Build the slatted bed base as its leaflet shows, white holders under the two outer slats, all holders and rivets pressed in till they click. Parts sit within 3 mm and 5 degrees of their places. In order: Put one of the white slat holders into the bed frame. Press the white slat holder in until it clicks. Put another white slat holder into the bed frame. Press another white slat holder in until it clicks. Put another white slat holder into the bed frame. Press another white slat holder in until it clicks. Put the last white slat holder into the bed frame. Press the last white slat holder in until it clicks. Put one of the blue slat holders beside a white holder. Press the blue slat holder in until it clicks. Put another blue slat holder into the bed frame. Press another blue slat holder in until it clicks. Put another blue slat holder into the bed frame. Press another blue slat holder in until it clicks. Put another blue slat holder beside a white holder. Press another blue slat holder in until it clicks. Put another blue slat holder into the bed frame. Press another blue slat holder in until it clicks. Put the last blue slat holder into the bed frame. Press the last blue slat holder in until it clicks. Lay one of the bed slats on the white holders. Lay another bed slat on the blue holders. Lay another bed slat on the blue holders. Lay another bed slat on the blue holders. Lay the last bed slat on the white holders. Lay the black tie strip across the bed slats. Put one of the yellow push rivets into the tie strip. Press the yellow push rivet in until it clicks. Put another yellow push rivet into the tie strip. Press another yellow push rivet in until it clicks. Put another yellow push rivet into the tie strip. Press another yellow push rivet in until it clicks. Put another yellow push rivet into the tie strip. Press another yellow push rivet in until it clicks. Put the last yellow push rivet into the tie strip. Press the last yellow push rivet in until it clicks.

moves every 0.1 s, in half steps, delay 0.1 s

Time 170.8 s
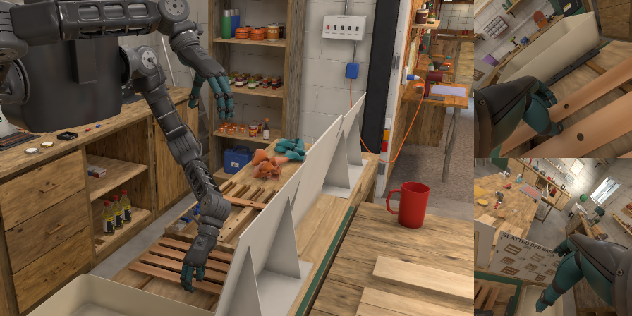C521 R484570510500600501575500434096t515488623i521606624m504606625r487607622e380529494 L472708539499600497539504592041t515481625i524425625m506425626r490460566e455643644

Lt500500499m500501500
Lt501487497i499506499m500506498r500500499
Lt502474493i498512497m500512496r500500497
Lt504465488i498516495m500516494
Li498517495r500500497
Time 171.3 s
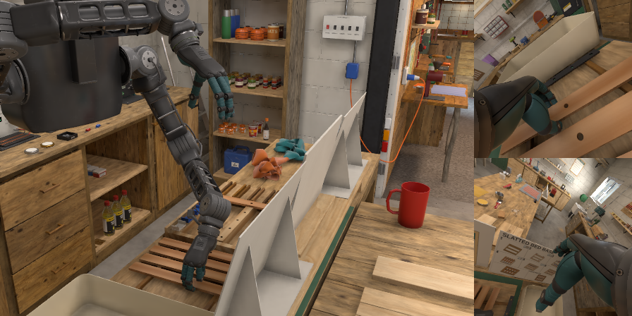C521 R484570510500600501575500434096t515488623i521606624m504606625r487607622e380529494 L472708539499600497539504592033t515477624i524429626m506429625r490460565e455643645

Lt504466488i498517495m499517493r500500497
hold
Lr500500497
L500496500
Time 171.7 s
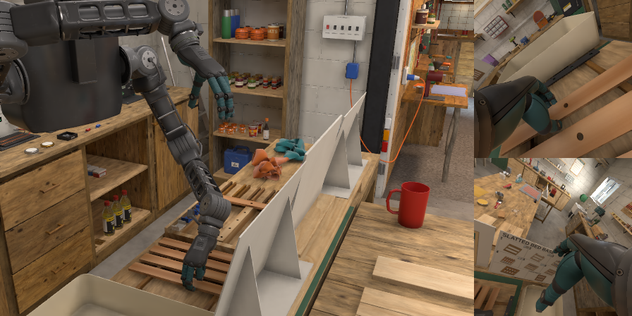C521 R484570510500600501575500434096t515488623i521606624m504606625r487607622e380529494 L472708539499600497539504592032t515477624i523430625m506430625r490460560e455643645

L500480500r500499497
L500462500
L502444501
L504434502t503466488m500516494r500499499
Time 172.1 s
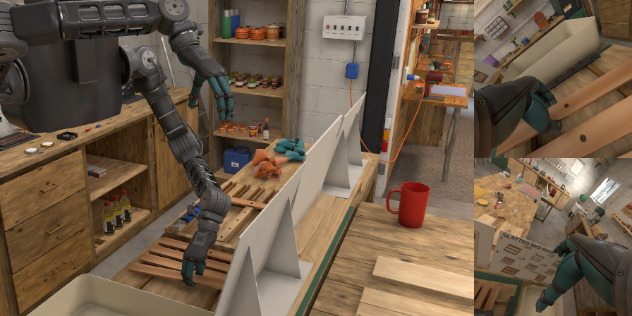C521 R484570510500600501575500434096t515488623i521606624m504606625r487607622e380529494 L472702540499600497539503592032t515477624i523430625m506430625r490459557e456643646

L506440510
L511456522503500499500
L518474542i499517495r500499499
L526486556504500500500
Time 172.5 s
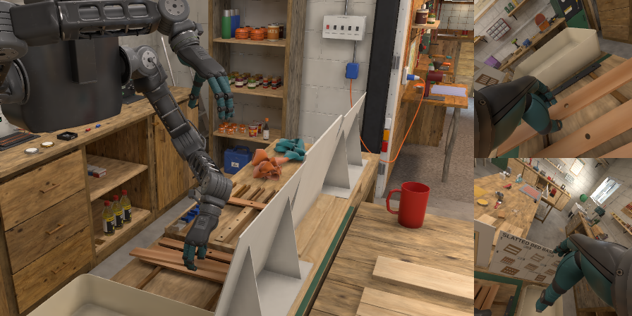C521 R484570510500600501575500434096t515488623i521606624m504606625r487607622e380530494 L474692543500600498539502592032t515477624i523430625m506430625r490458557e458641649

L534496576505500498500
L540498588505500498500
L543500599507500499500e508478573
L548500599507500499500e506474572
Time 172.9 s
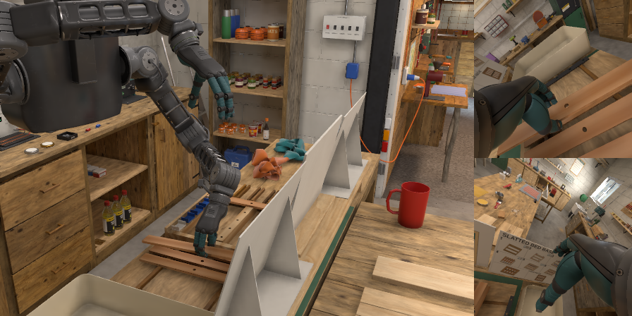C521 R484570510500600501575500434096t515488623i521606624m504606625r487607622e380530494 L481690559501600501539499592032t515477624i524430625m506430625r490457556e461638661

L546500599506500497500e507470570
L545500600506500497500
L545500600508500498500
L548500599507500499500
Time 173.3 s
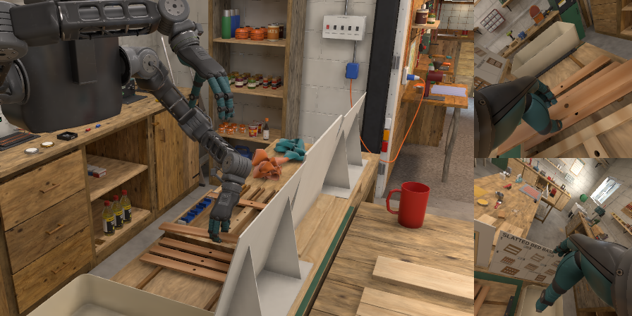C521 R484570510500600501575500434096t515488623i521606624m504606625r487607622e380530494 L491690580503600505539494592032t515477624i524430625m506430625r490457556e462632676

L548500599507500499500
L545500600508500498500
L545500600508500498500
L545500600506498497500
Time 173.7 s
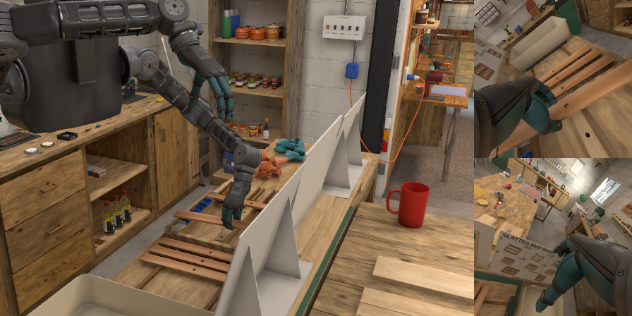C521 R484570510500600501575500434096t515488623i521606624m504606625r487607622e380530494 L500690601504599510539489592032t515477624i524430625m506430625r490457556e464623689

L547500601506498497500
L545500600508500498500
L544500598507500499500e494466531
L541500591507500499500e494470527
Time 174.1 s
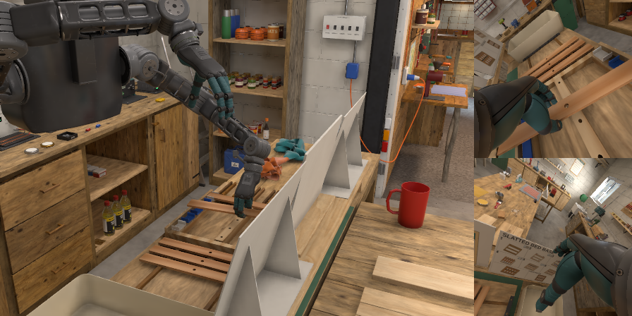C521 R484570510500600501575500434096t515488623i521606624m504606625r487607622e380530494 L510690622506599515538484591032t515477624i524430625m506430625r490457556e464613699

L533500580505500498500
L531500567505500498500
L523510549
L514518533503500499500
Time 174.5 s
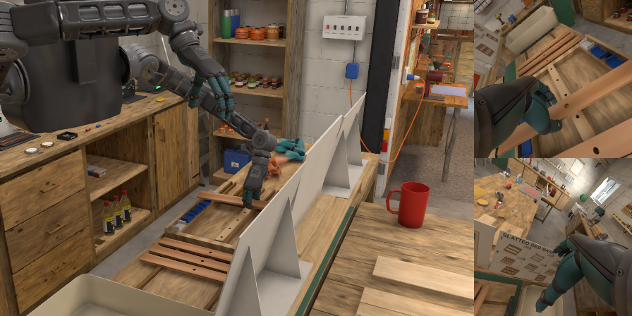C521 R484570510500600501575500434096t515488623i521606624m504606625r487607622e380530494 L517690638506598518538481591032t515477624i524430625m506430625r490457556e463607703

L506522517
L502522508503500499500
L502514501
hold
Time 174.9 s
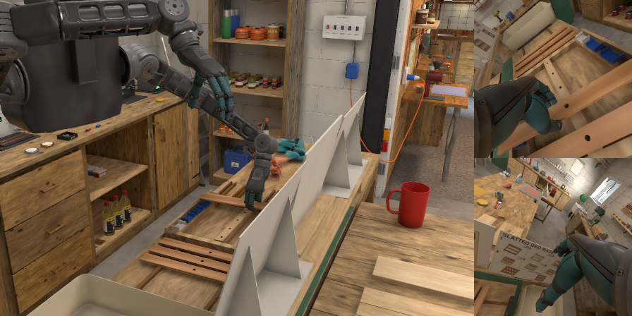C521 R484570510500600501575500434096t515488623i521606624m504606625r487607622e380530494 L519695641507598519538480590032t515477624i524430625m506430625r490457556e462609703

hold
L500500500
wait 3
L500506500503500499500
L500512500507500499500
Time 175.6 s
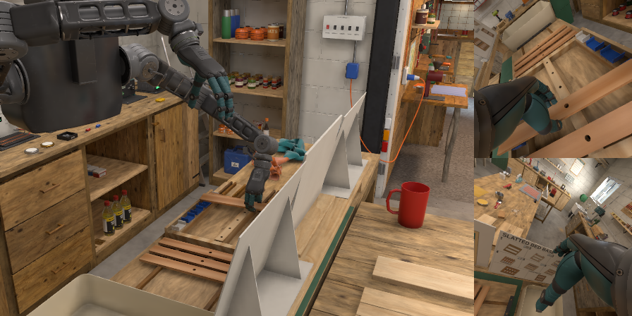C521 R484570510500600501575500434096t515488623i521606624m504606625r487607622e380530494 L519695641507598519538479590032t515477624i524430625m506430625r490457556e462609702

L500516500
L498514499
L497510501
L495506502502500501500
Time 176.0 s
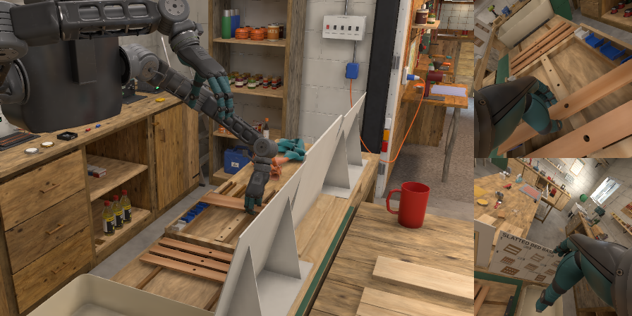C521 R484570510500600501575500434096t515488623i521606624m504606625r487607622e380530494 L518698641507597522537477590032t515477624i524430625m506430625r490457556e463610701

L496506500501500503500
L496506498501500503500
L497504494501500503500
L497502489
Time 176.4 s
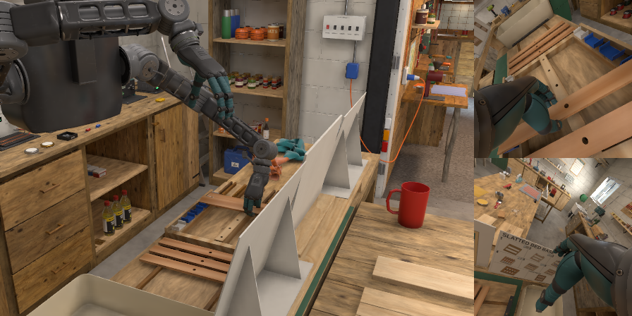C521 R484570510500600501575500434096t515488623i521606624m504606625r487607622e380530494 L518700641506597523538476590032t515477624i524430625m506430625r490457556e463611701

L499502490
L501502494499500502500
L501502498491500504500t503466487m499515495
L500504500483500506500
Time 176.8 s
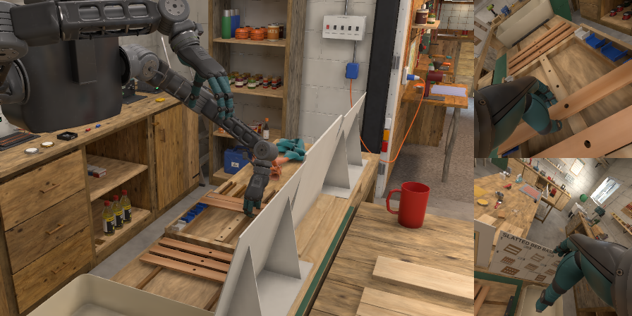C521 R484570510500600501575500434096t515488623i521606624m504606625r487607622e380530494 L518700640505597523538477590032t515477624i524430625m506430625r490457556e463612699

L500506504476500510500
L502506505475500512500
L501504503484500507500
L500502500494500503500
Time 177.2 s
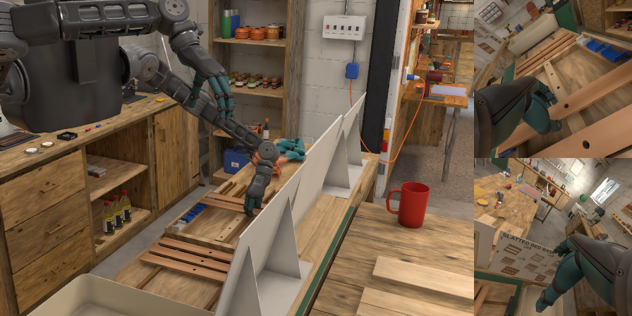C521 R484570510500600501575500434096t515488623i521606624m504606625r487607622e380530494 L517701640498600507539494592032t514477624i524430625m506430625r490457556e461615699

hold
hold
hold
L500502500495500502500
L501504503491500504500
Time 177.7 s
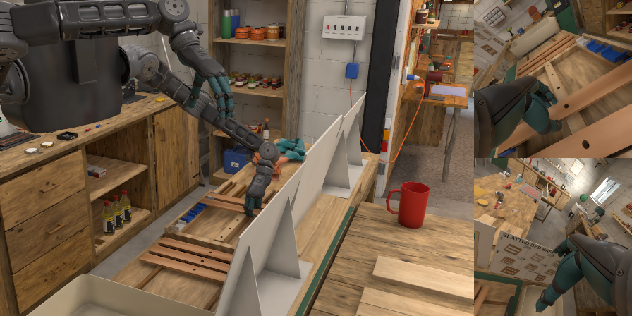C521 R484570510500600501575500434096t515488623i521606624m504606625r487607622e380530494 L518701640497600506539495592032t514477624i524430625m506430625r490457556e461616698

L501506503
L502504501497500501500t502474492i499513497m500512497
Lt500491498i500504499m500504499
Lt500501500i500499500m500499500
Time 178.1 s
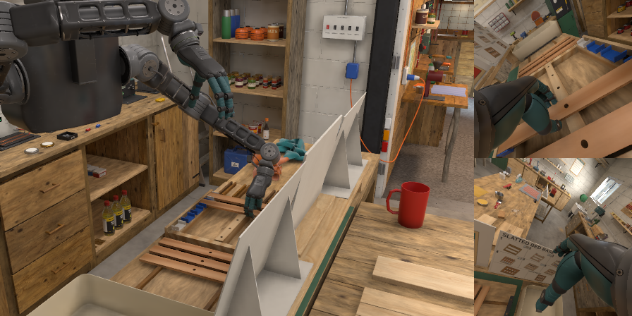C521 R484570510500600501575500434096t515488623i521606624m504606625r487607622e380530494 L518702640496600502539500592032t514477624i524430625m506430625r490457556e461618697

L500502500t500503500i500497500m500497500
Lt500505500i500495500m500495500
Lt500506500i500494500m500494500r500502504
Lt501504500i500497500m500497500r500503506
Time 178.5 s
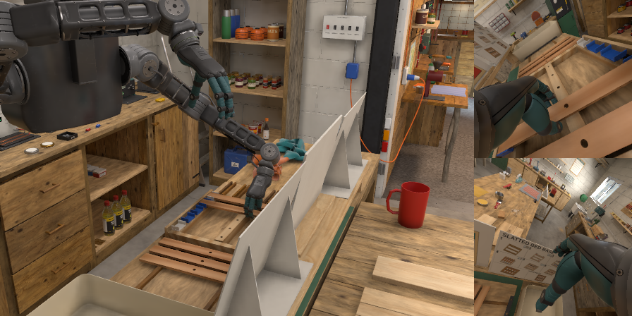C521 R484570510500600501575500434096t515488623i521606624m504606625r487607622e380530494 L518702641496600501539500592039t514480624i524427625m506426625r490457556e460618697

Lt501501500r500503507
Lr500501506
L500498500t500499500r500499504
L500494500
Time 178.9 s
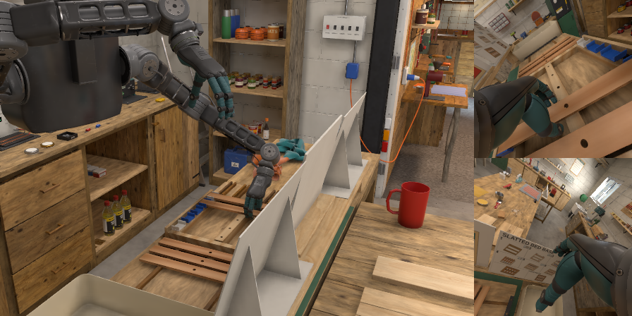C521 R484570510500600501575500434096t515488623i521606624m504606625r487607622e380530494 L518702641496600501539500592046t515484624i524423625m506423625r490461563e461618697

L500480500
L499464497t500499500i500501500m501501500r500500501
L496460491
L491468479
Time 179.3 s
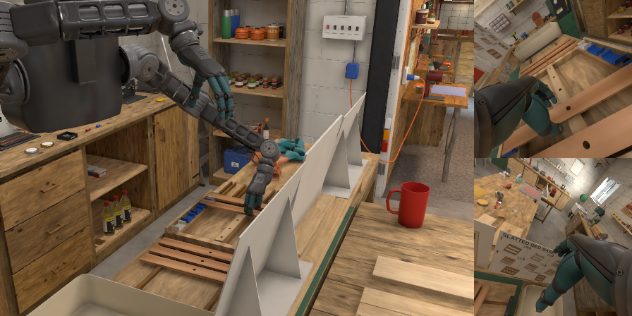C521 R484570510500600501575500434096t515488623i521606624m504606625r487607622e380530494 L518698640496600501539500592045t515483624i524424625m506423625r490460566e460616699

L481482460
L475492443
L466498422497500501500
L458498406e502518483
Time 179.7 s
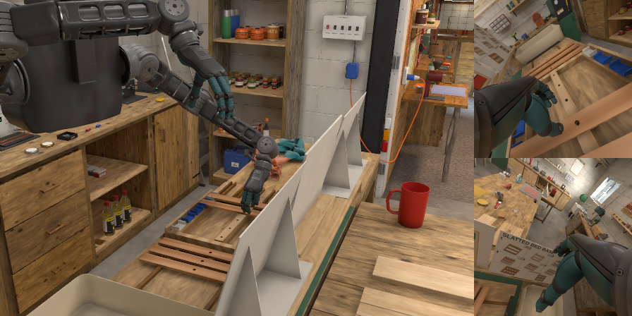C521 R484570510500600501575500434096t515488623i521606624m504606625r487607622e380530494 L514694633496600502539500592044t515483624i524424625m507424625r490460566e460615700

L454500397498498499500
L454500397
L455500395496500498500
L454500397
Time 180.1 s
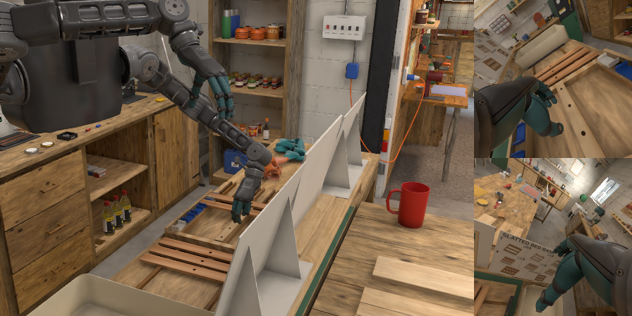C521 R484570510500600501575500434096t515488623i521606624m504606625r487607622e380530494 L505694613496600501538501592043t515482624i524424625m507424625r490460566e461620695

L454500397496500498500
L452498396
L452498396
L454500397498500499500
